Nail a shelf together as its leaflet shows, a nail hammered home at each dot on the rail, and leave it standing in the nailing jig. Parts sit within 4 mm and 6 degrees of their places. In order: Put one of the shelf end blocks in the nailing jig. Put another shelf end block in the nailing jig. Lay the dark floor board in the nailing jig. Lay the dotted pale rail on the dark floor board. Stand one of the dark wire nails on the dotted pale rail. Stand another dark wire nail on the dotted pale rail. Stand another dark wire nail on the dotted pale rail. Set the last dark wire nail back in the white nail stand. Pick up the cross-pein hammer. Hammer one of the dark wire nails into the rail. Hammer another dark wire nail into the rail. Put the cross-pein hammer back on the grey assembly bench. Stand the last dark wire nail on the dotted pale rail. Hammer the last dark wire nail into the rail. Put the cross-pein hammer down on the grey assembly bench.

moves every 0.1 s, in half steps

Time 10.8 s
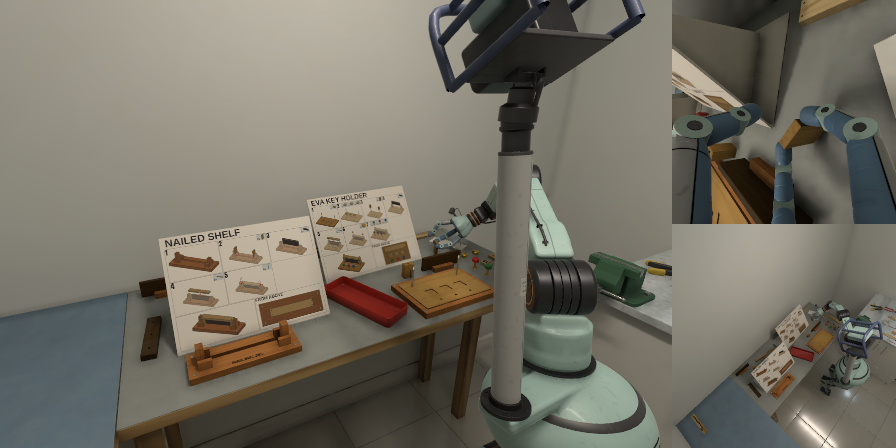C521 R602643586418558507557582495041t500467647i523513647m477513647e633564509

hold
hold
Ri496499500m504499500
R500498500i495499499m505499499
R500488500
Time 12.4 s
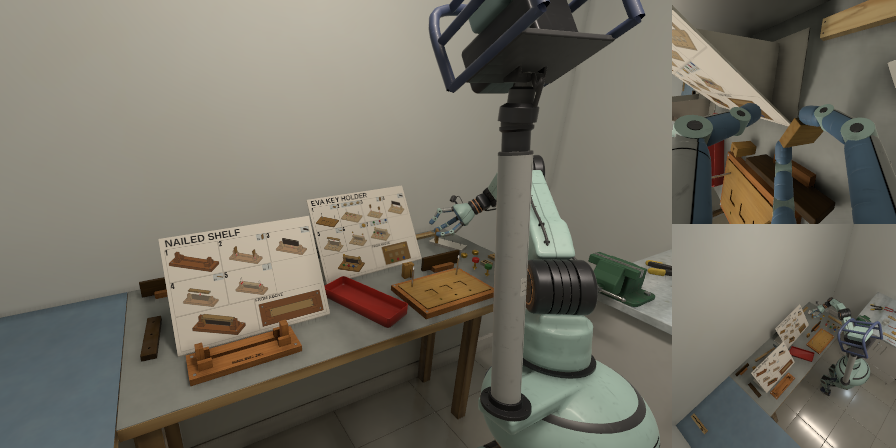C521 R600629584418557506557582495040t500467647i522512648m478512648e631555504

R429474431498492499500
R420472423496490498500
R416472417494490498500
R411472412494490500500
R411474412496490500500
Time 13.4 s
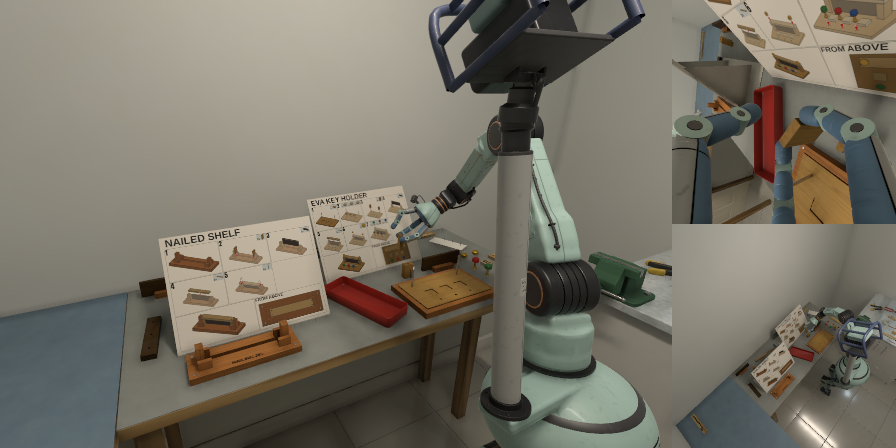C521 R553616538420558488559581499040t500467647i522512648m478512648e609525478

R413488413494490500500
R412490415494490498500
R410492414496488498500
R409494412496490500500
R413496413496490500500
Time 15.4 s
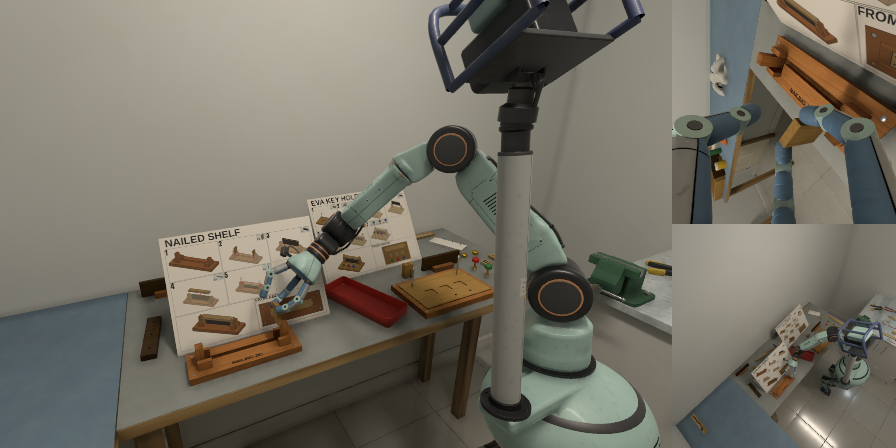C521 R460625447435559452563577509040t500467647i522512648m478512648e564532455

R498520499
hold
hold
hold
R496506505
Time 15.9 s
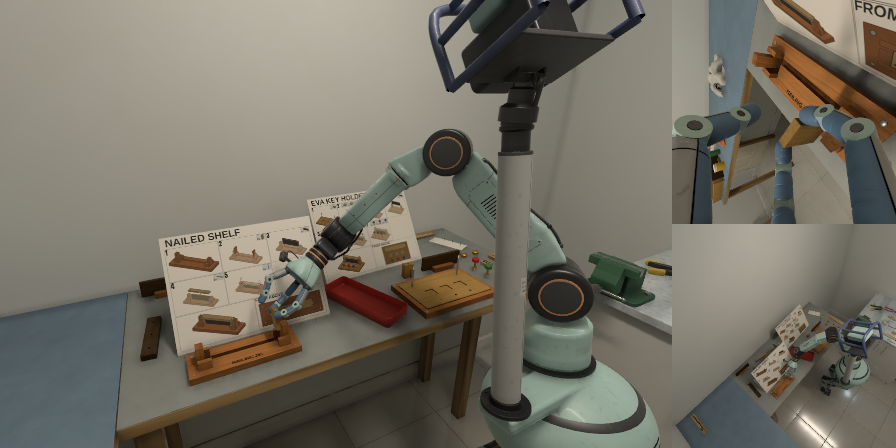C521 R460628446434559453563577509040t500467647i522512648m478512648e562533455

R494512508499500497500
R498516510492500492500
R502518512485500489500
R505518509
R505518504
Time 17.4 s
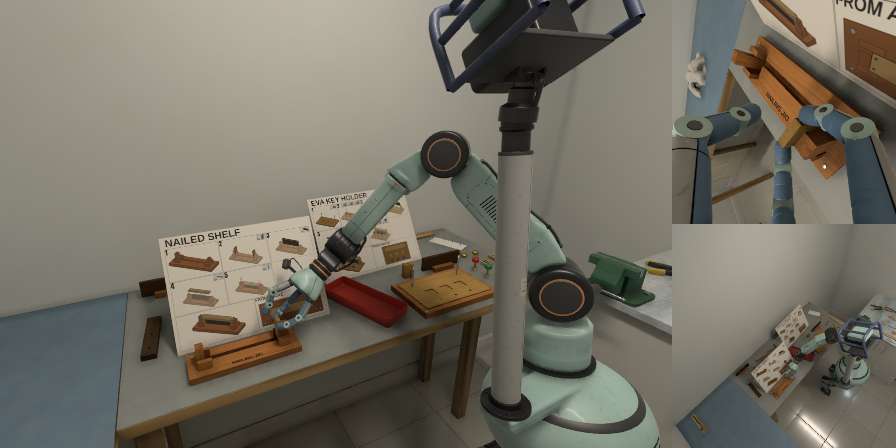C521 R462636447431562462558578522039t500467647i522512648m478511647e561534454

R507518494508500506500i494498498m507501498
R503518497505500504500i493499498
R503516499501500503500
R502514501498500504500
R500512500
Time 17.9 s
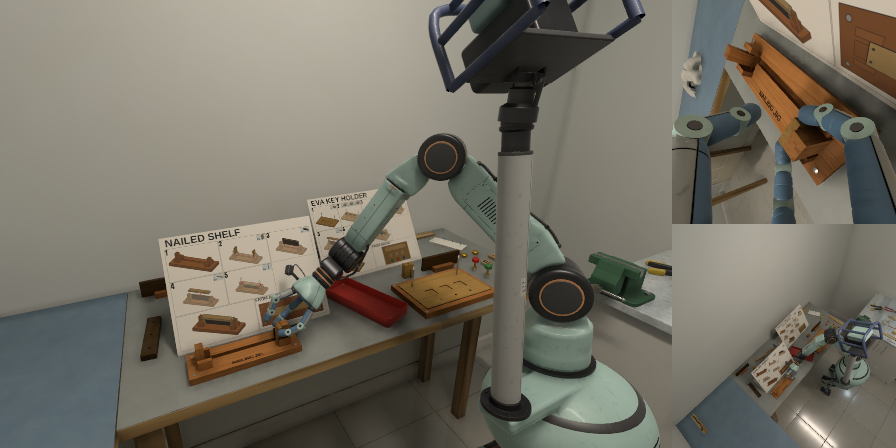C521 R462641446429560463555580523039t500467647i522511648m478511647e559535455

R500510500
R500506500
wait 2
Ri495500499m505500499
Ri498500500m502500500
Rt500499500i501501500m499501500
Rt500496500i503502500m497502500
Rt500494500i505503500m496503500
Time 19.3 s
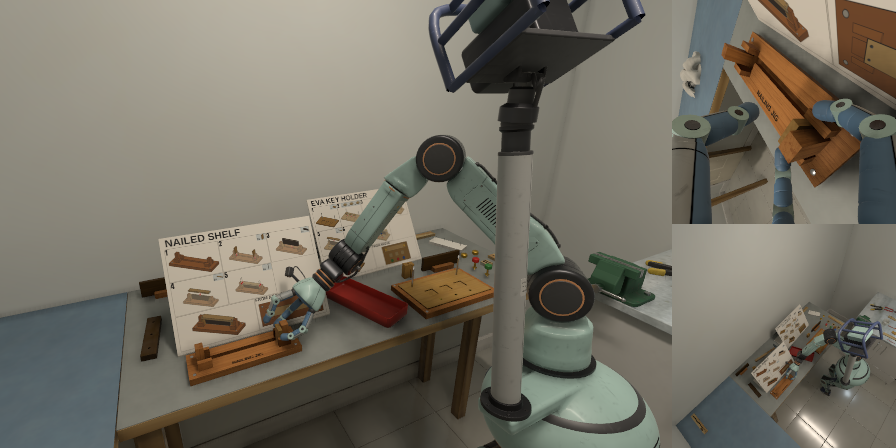C521 R462642446429560463555580523056t500465647i534520646m470516646e559536455

Ri497498501
Rm498504501
hold
R500498500i498499500m498505501
R506482502i498499500
R517464507
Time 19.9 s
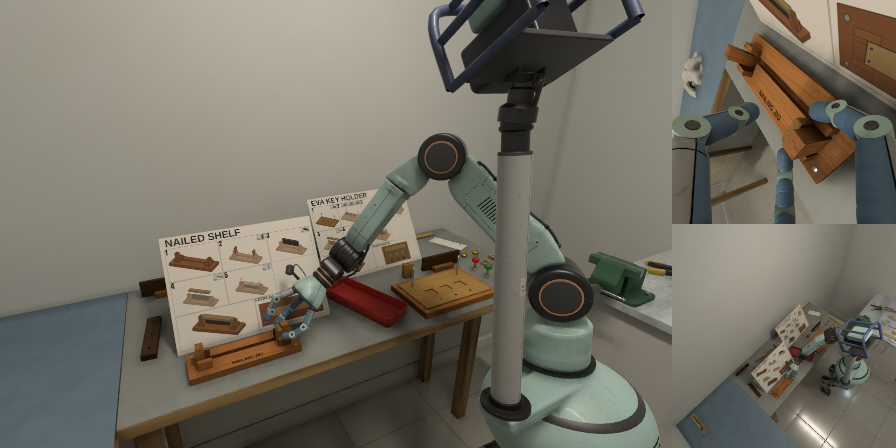C521 R463639447429560463555580523055t500465647i531517647m469520647e560535455

R536446517m500499500
R556440528501496498500m501498500
R581452541502492496500
R600474551502490496500
R609484555504490495500m500499500
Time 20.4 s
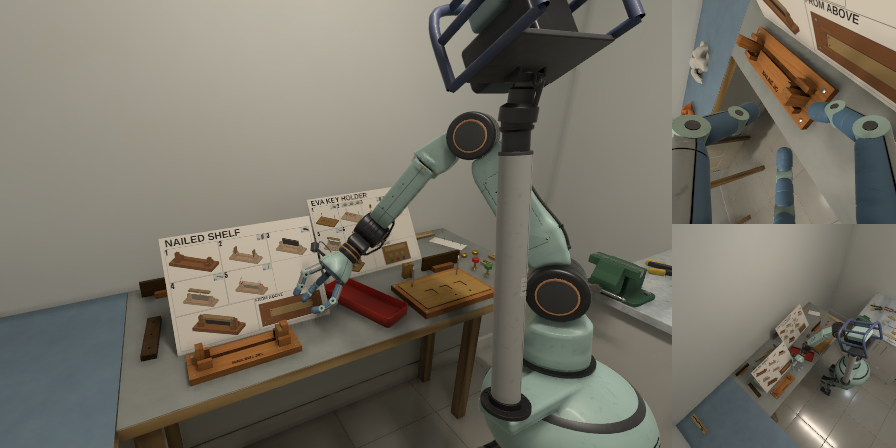C521 R484627457432561460555579527054t500465647i530517647m470518647e576524456

R611488556504490495500
R614488555502490494500
R614490555502488494500
R613492556505488493500
R613492556505488493500
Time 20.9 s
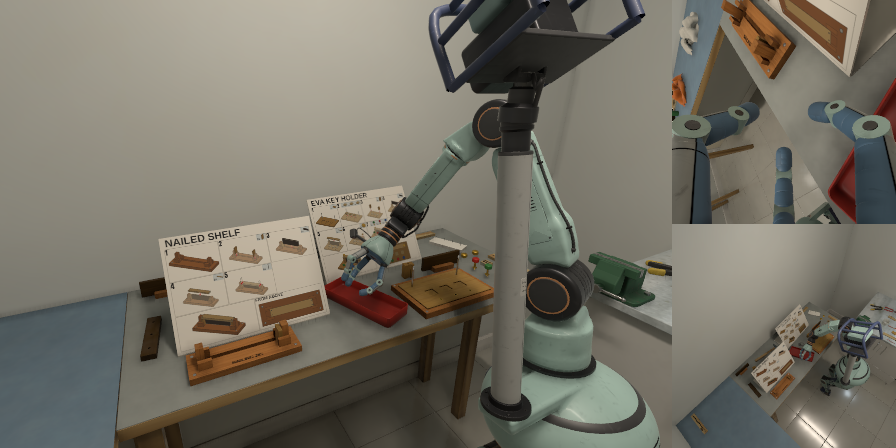C521 R515624472438566457555575536054t500465647i530517647m469518647e592518458

R613492556502488494500
R615494557502490494500
R611494556505490493500
R612494554505488493500
R615496557504488495500
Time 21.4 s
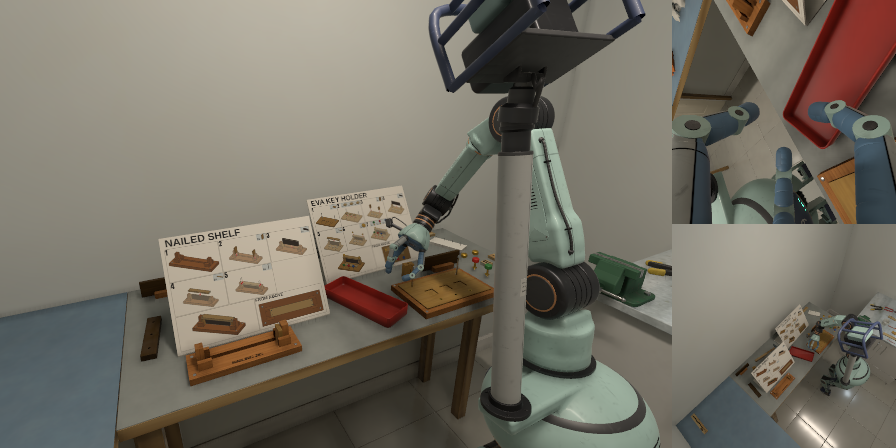C521 R546622486445570454554572544054t500465647i530517647m469518647e602516460

R614498559504488495500
R613498556504488495500
R615500557504488495500
R615502557505488493500
R613502556505488493500
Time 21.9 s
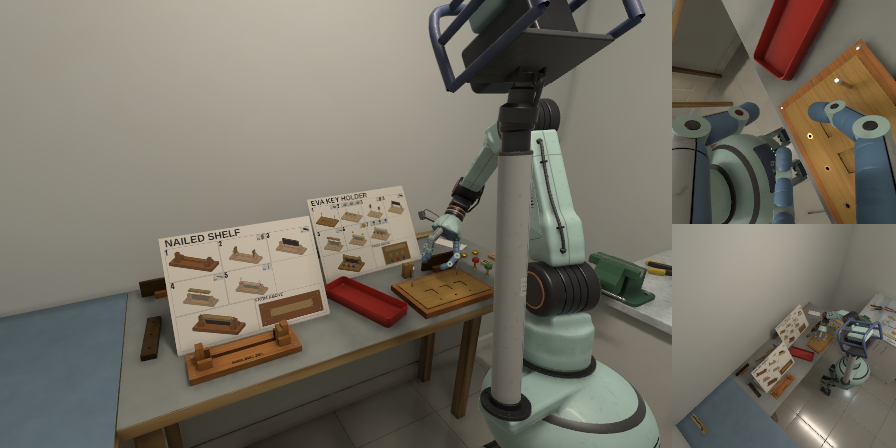C521 R577622502453574452552568552054t500465647i530517647m469518647e609518466

R615502557504488495500
R615504557504490495500
R615504557504490495500
R613506556506488496500
R615508557506488496500
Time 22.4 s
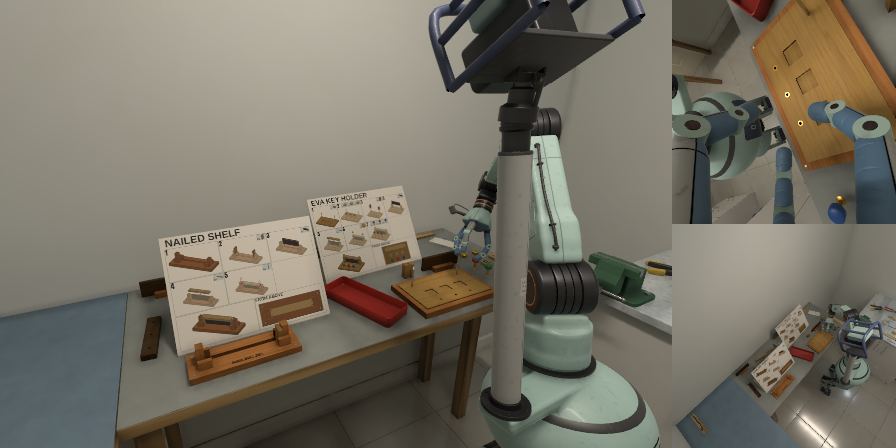C521 R609623517460577451549564559054t500465647i530517647m469518647e619523477

R617508558504488495500
R613510556504488495500
R613512556506490496500
R615512557506490496500
R611512556506488496500
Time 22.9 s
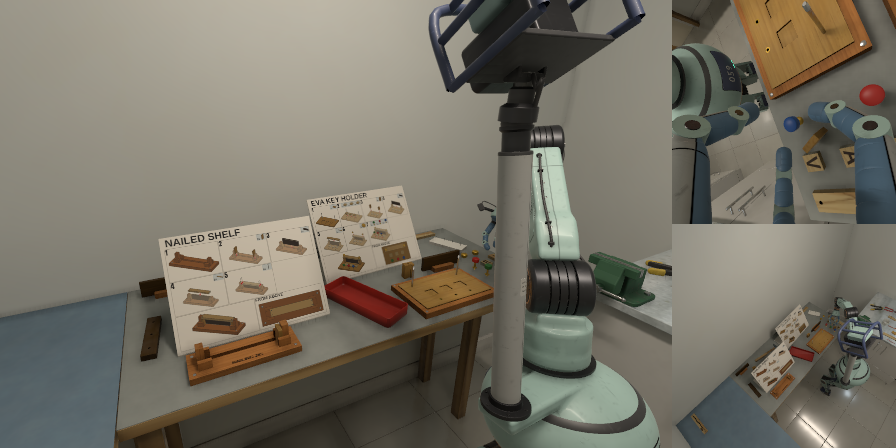C521 R640625532467580451545560566054t500465647i530517647m469518647e632535489

R592512545505490498500
R568510533503494497500
R538506518
R510502507
hold
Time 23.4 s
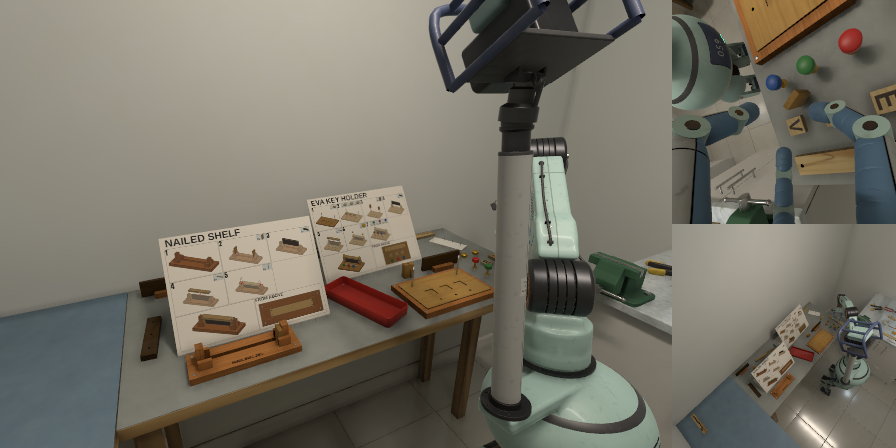C521 R652626538470582451543558569054t500465647i530517647m469518647e639543495

R500500500500498500500
hold
hold
R495516491t500501499i498499499m502499499
R488530482500502500500t500501500i499500500m502499500
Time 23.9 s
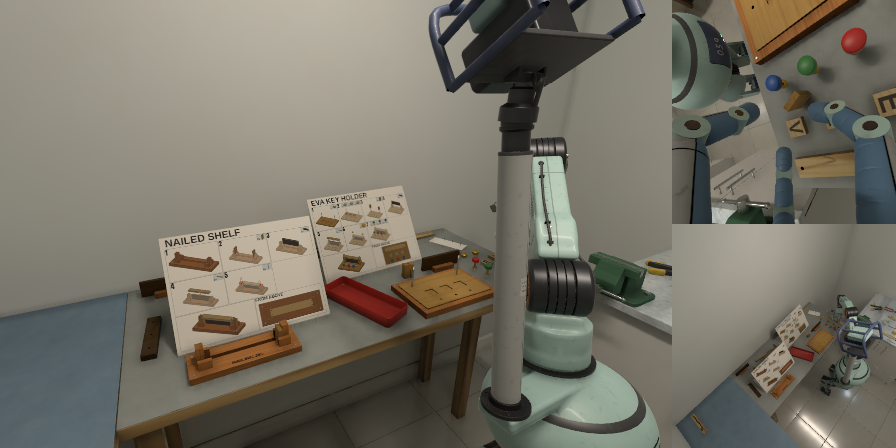C521 R652629536470582451543558570052t500466646i529517647m470517647e639543495

R483540478t500501500
R483546473502502501500
R483544473
R484540476500502500500
R486534481
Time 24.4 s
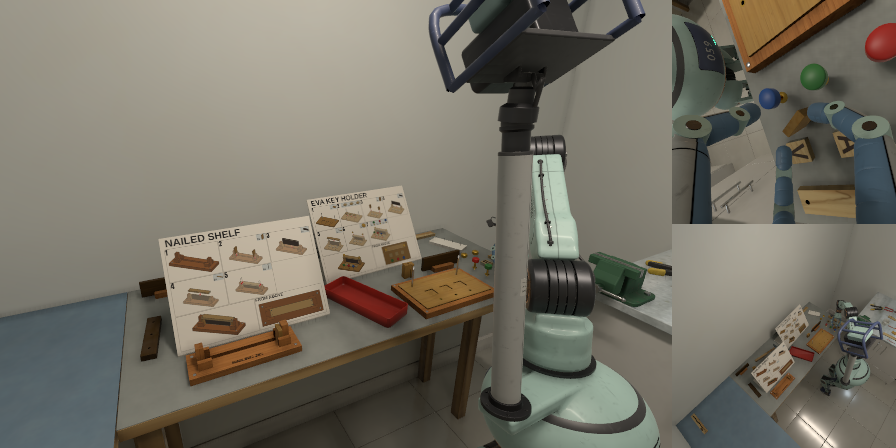C521 R647640530469582451544558569051t500466646i529517647m471517647e637541494

R489526485
R495514491
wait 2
R500500500
Ri497498500m502499500
Ri498498501m502499501
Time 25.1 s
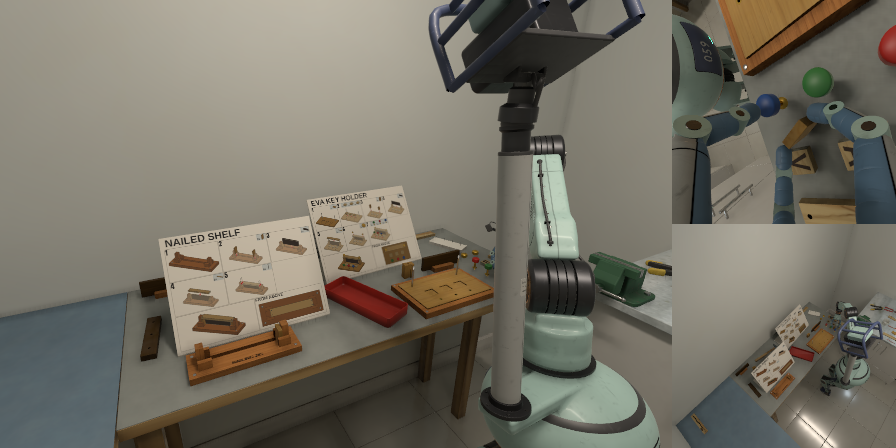C521 R646643528469582452544558569050t500466646i528516647m472516647e637541494

Ri498498500m502499500
Ri497498500m503498500
Ri496498500m503498500
Rm503498500
Ri496498500m503498500
Ri496498499m504498499
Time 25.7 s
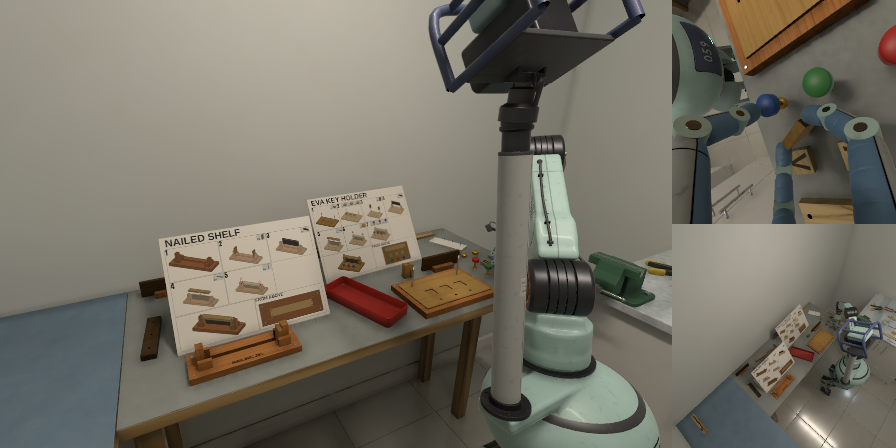C521 R646643528469582452544558569043t500466646i524513647m476514647e637541494

Ri496498499m504498499
Ri495498499m504498499
hold
Ri494499498m504500499
Ri494499498m505501499
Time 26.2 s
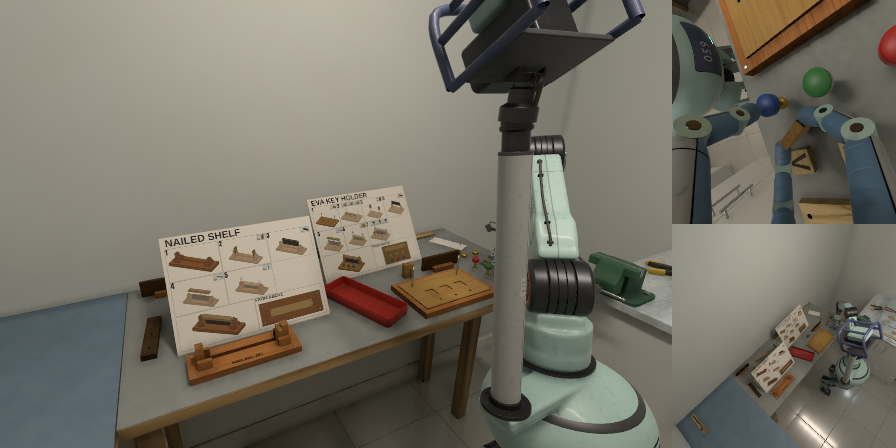C521 R646643528469582452544558569040t500466646i522512647m477512647e637541494

R500498500i493499498
R500488500i493500498m506501499
R500474500
R500460500
R500450500
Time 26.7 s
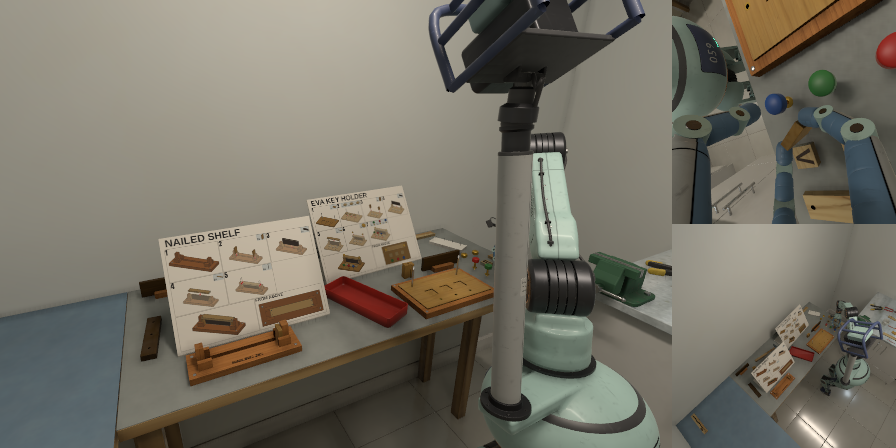C521 R646638528469582452544558569041t500466646i521512647m477514648e636539492

R500454500
R500464500
R500482500
hold
hold
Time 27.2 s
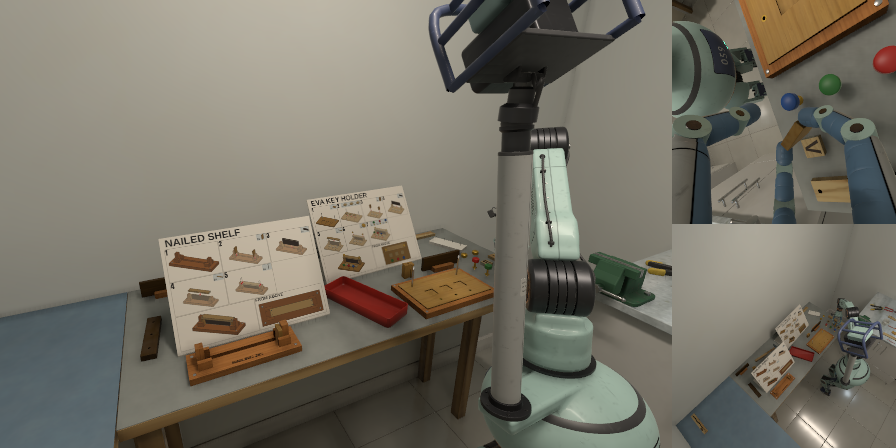C521 R646630528469582452544558569041t500466646i521512647m477514648e635536489

hold
R496466474
R488438445
R484456419
R483494417
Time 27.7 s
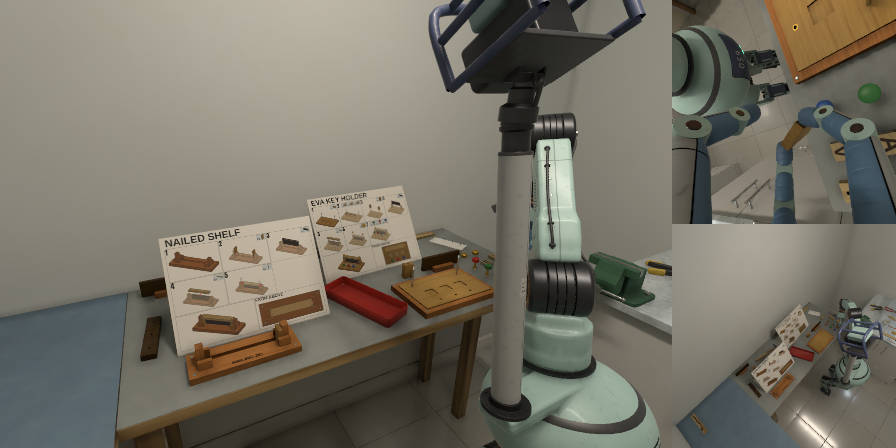C521 R643622515469582452544557569041t500466646i521512647m477514648e632527480

R489506450
hold
hold
hold
hold
B500502500
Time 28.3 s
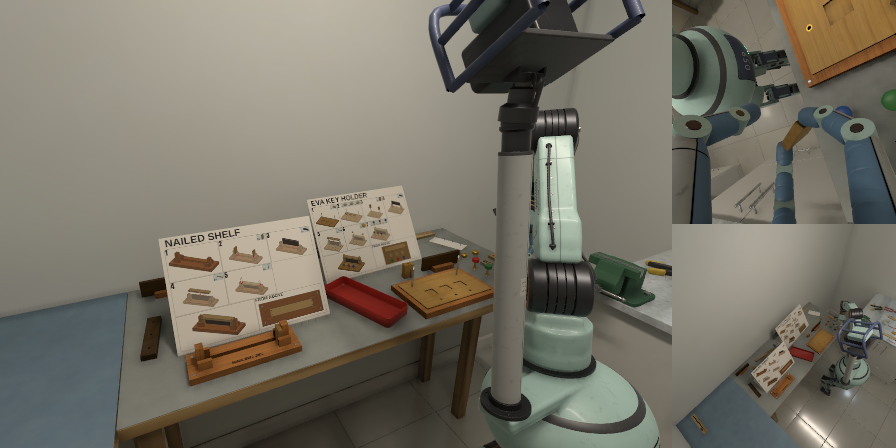C521 R643622511469582452544558569041t500466646i521512647m477514648e630524476

B500504500
B500506500
B501508500
B501510500
B501513500
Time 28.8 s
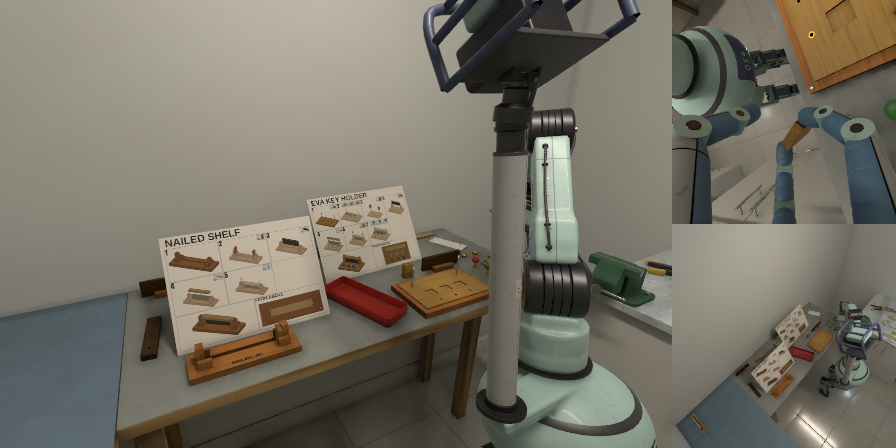C521 R639622510469582451544558569041t500466646i521512647m477514648e627524475

B501515500
B501517500
B501519500
B501522500
B502524500
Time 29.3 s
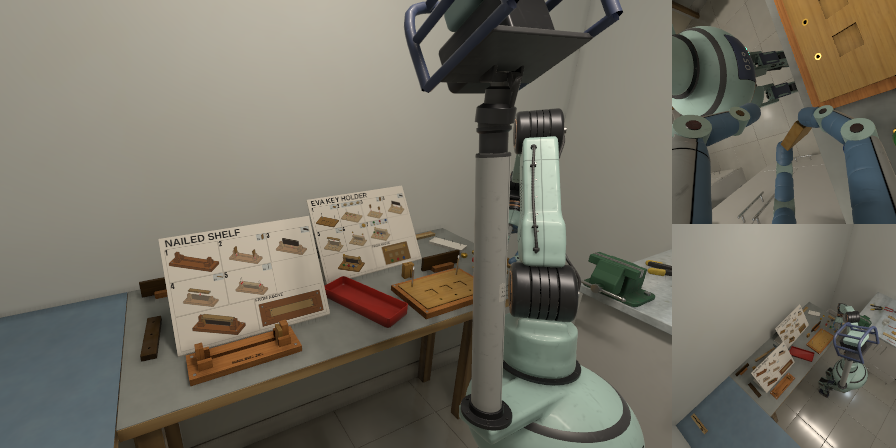C521 R630623506469582451544558569041t500466646i521512647m477514648e618524471

B502525500
R500500500 B502527500
B502529500
B502530500
B502532500
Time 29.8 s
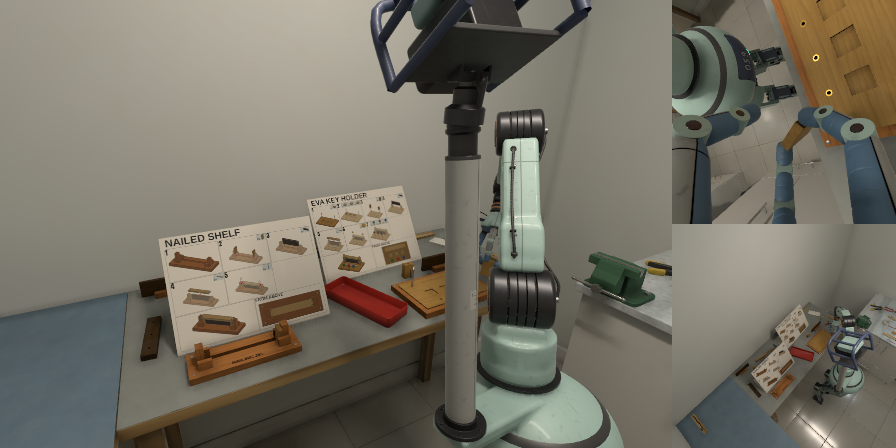C521 R616622500469582451544558569041t500466646i521512647m477514648e604524465

B502533500
B502534500
B503536500
B503537500
B503537499
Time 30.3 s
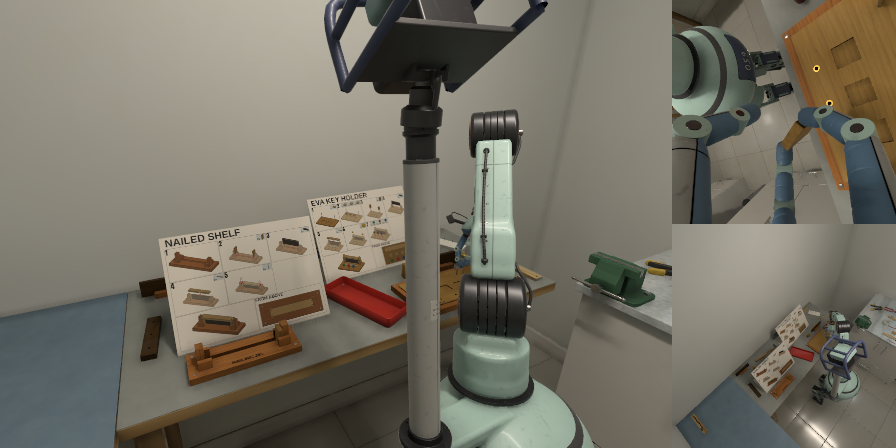C521 R598622493469582451544558569041t500466646i521512647m477514648e586524458

B502537499
B502539500
B503539500
B503539500
B503540500
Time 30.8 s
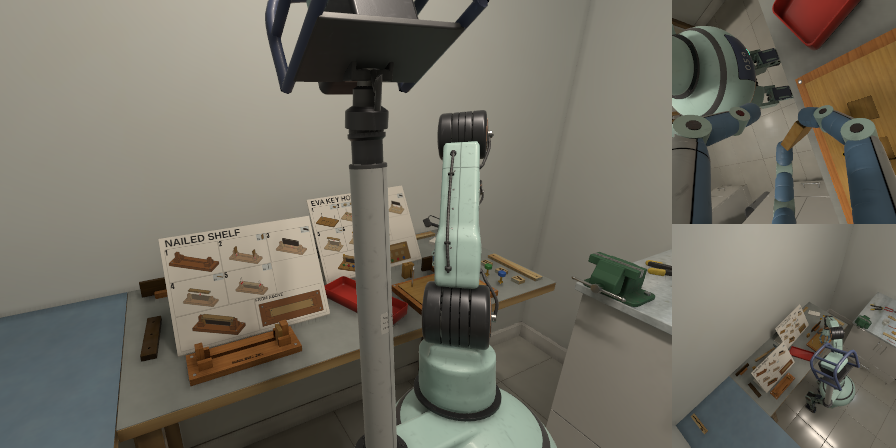C521 R578622485469582452544558569041t500466646i521512647m477514648e566524450

B503541500
B503540500
B502540500
B502539500
B503538500
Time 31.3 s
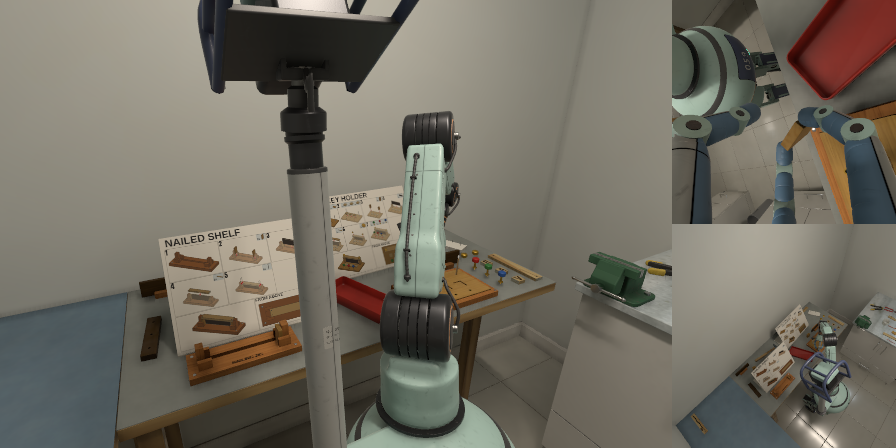C521 R558622477469582452544558569041t500466646i521512647m477514648e546524442

B503538500
B503537500
B502536500
B502535500
B502534500
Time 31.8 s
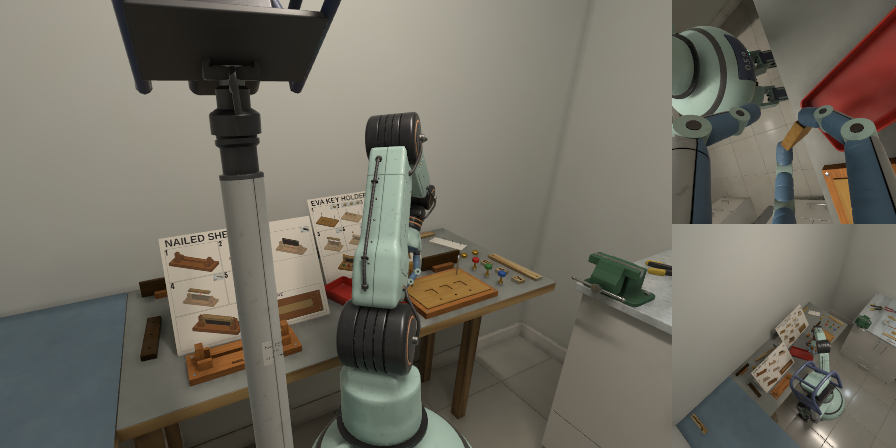C521 R539622469469582452544558569041t500466646i521512647m477514648e527524434

B502533500
B502531500
B503530500
B502528500
B502526500
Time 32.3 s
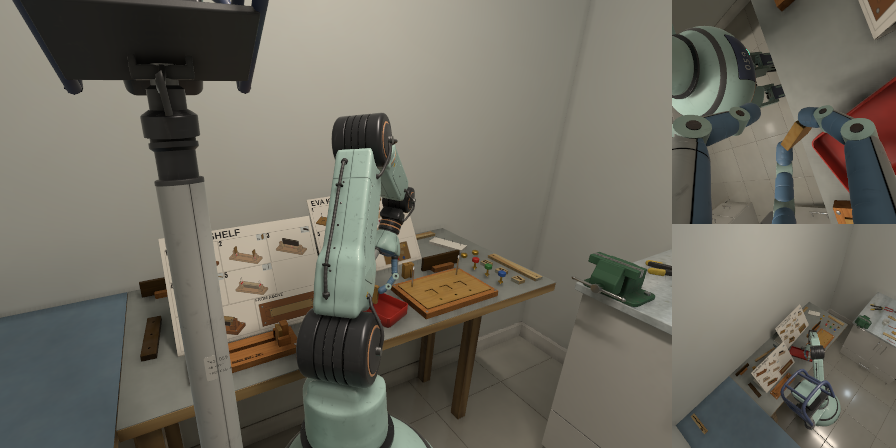C521 R523622463469582452544558569041t500466646i521512647m477514648e511524428

B502524500
B501522500
B501520500
B501519500
B501517499
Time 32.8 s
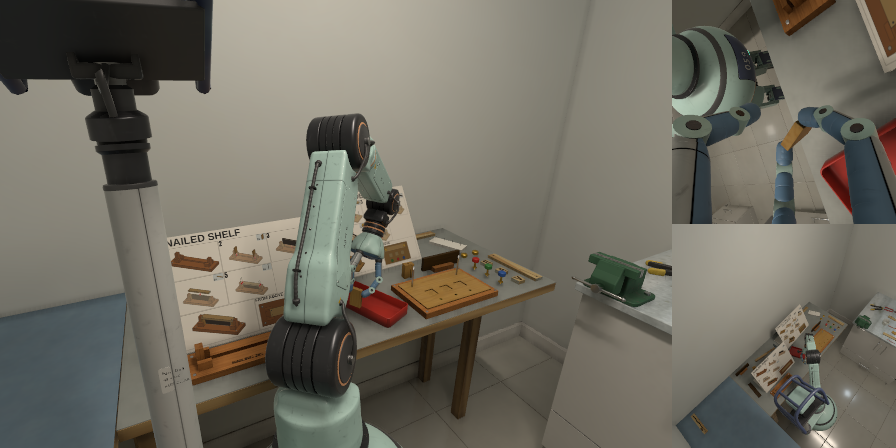C521 R512622458469582452544558569041t500466646i521512647m477514648e500524423

B501514499
B501511500
B501509501
B501507500
B500505500
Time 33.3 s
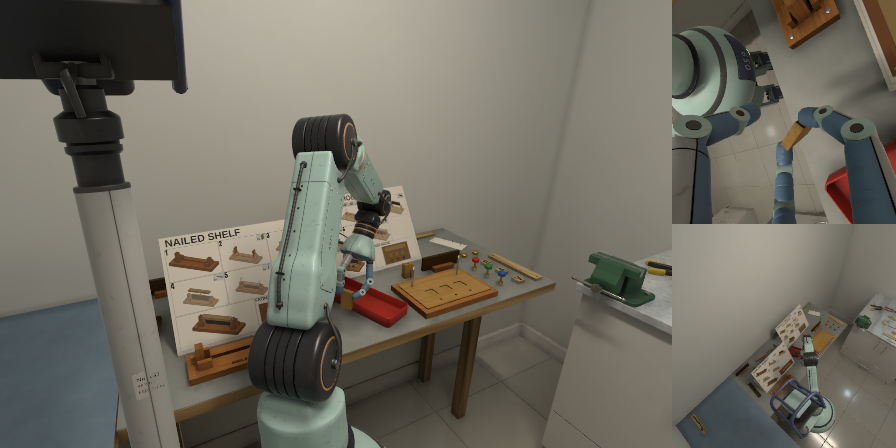C521 R507622456469582452544558569041t500466646i521512647m477514648e494524421

hold
hold
hold
hold
hold
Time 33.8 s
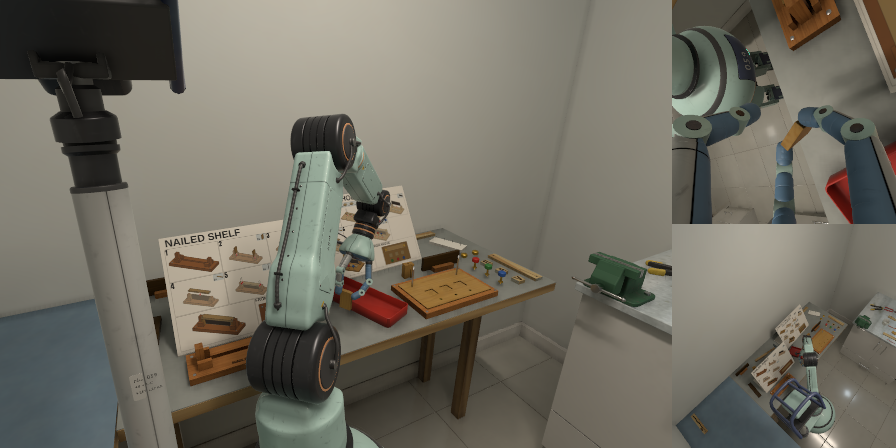C521 R506622456469582452544558569041t500466646i521512647m477514648e494524421

hold
hold
R481496494499482497500
R459490485499464497500
R441486480500450496500
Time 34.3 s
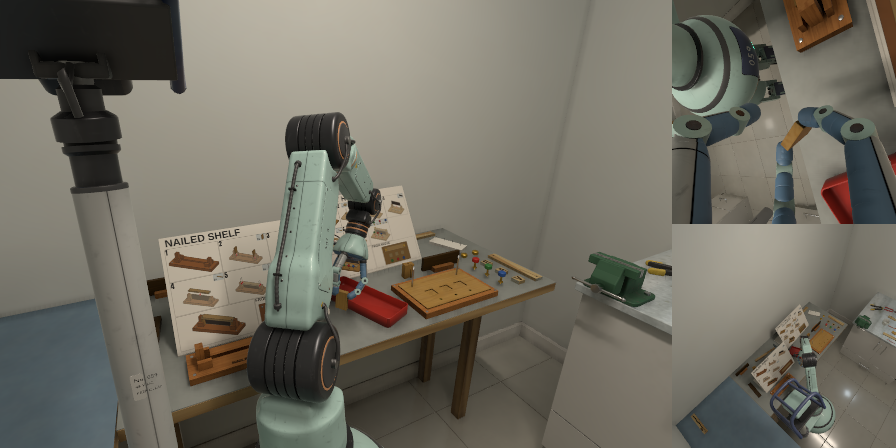C521 R502622454476582448535558574041t500466646i521512647m477514648e490522420

R432484476500442494500
R428484474499438493500
R429486472499436493500
R427490472500436496500
R429492472502438496500
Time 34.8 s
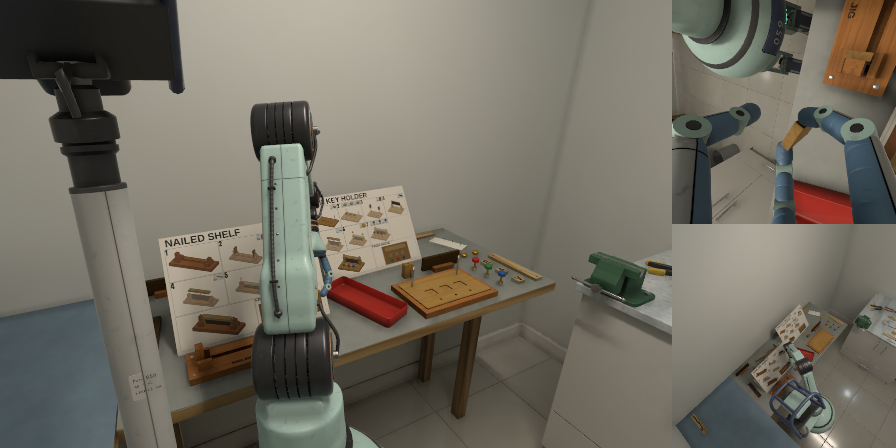C521 R484618447514582445492557582041t500466646i521512647m477514648e475517410

R429492472502438494500
R429494472502440494500
R430498471503438497500
R433500469503438497500
R433502469503438497500
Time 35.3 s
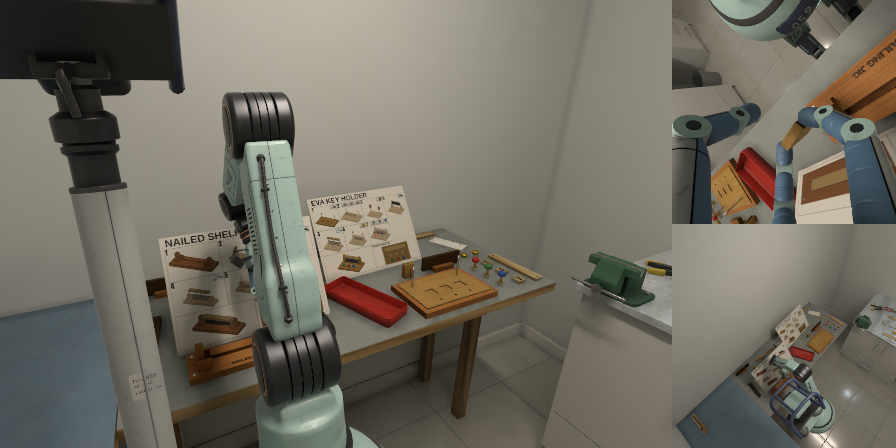C521 R466617440546582466449556566041t500466646i521512647m477514648e467513399

R430504471505438498500
R432506471505438498500
R433508469505440498500
R433510468506438500500
R435512468506438502500
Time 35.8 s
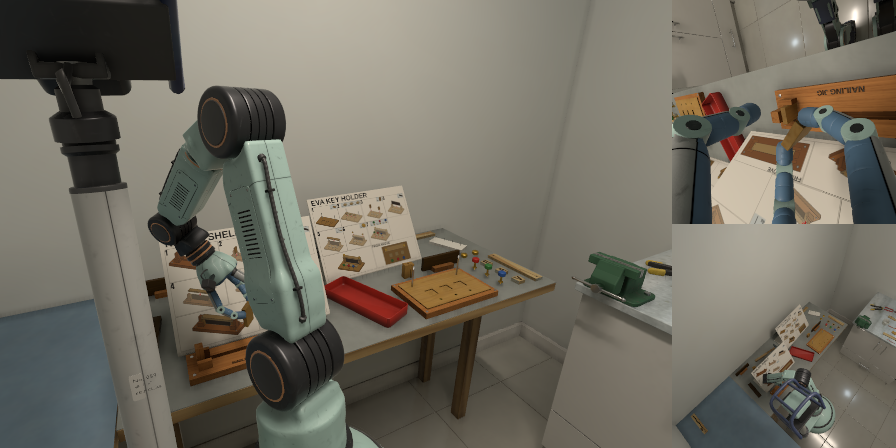C521 R447619433558581503422555529041t500466646i521512647m477514648e463512391

R434514470506438502500
R436516471506440502500
R439524470504442502500
R444532474504444502500
R465536485503464503500
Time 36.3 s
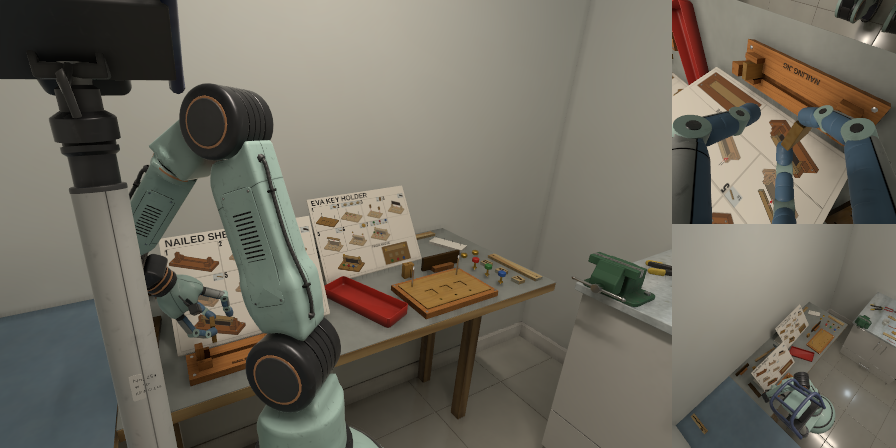C521 R429624426546580538418554484041t500466646i521512647m477514648e459512387

R487532495
R498518499499498502500
hold
hold
R500512496510502508500
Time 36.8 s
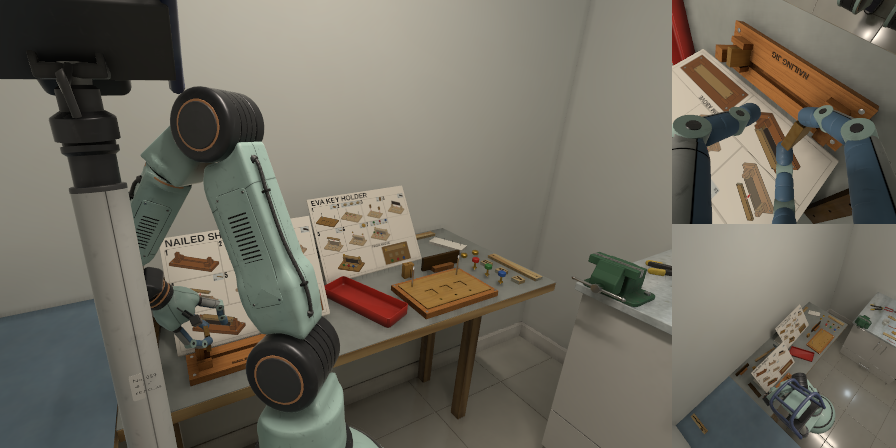C521 R427629425542581541418553479041t500466646i521512647m477514648e456512387

R499522491518502514500
R497522492515502511500
R495516496
R499512497
R502504494
